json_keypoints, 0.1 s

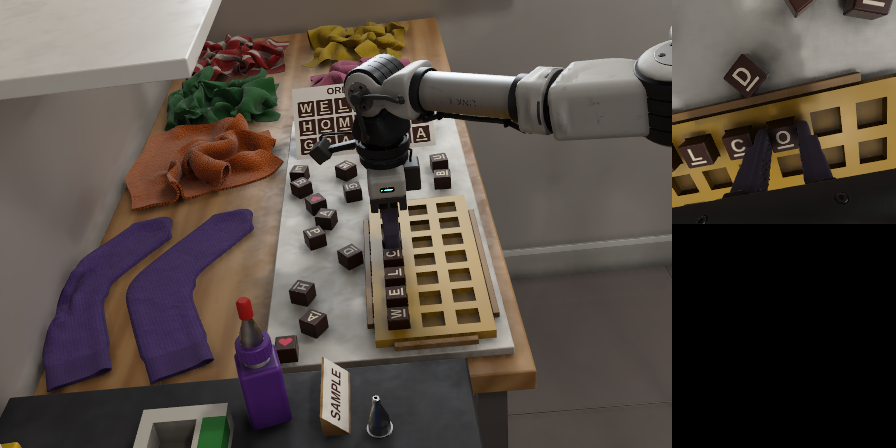R 695 216 39, 0 1 -100, 22 -98 0, 25. Camera 485 1137 671, 25 -81 -54, -97 -22 -12
{"arm": {"points": [694.5, 215.6, 159.3, 690.1, 238.3, 39.5, 699.9, 194.1, 39.3]}}

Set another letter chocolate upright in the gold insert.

{"arm": {"points": [694.2, 215.5, 159.1, 688.4, 245.7, 39.2, 701.0, 186.7, 39.0]}}
